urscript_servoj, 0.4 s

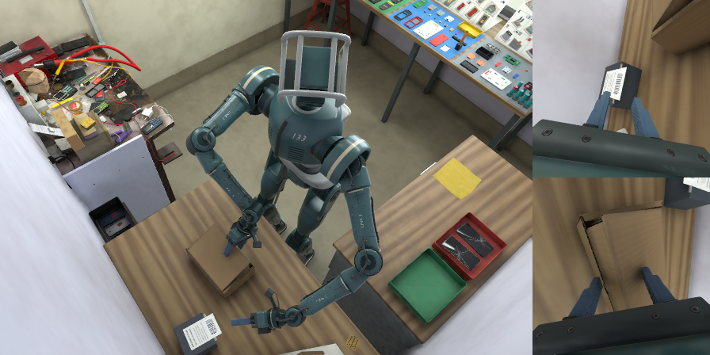R joints 92 -8 -121 89 61 -66 21, 449 88 111, 48 -1 -88, 88 -1 48, 64. L joints 52 55 -81 69 -5 24 -6, 608 297 108, 69 -61 -38, -42 9 -90, 35. Torso joints 473. Base. Camera 733 535 1503, -36 -37 -86, -74 68 2
servoj([1.6046, -0.1404, -2.1108, 1.5540, 1.0717, -1.1525, 0.3715]) # right
rq_move(106) # right
servoj([0.9156, 0.9676, -1.4128, 1.2074, -0.0946, 0.4201, -0.1067]) # left
rq_move(173) # left
set_torso([0.473])
set_base([0.000, 0.000, 0.0000])

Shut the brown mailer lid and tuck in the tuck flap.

servoj([1.5607, -0.1054, -2.0354, 1.4606, 1.2983, -1.1325, 0.1303]) # right
rq_move(80) # right
servoj([0.9162, 0.9660, -1.4130, 1.2078, -0.0938, 0.4137, -0.1063]) # left
set_base([0.000, 0.000, 0.0006])
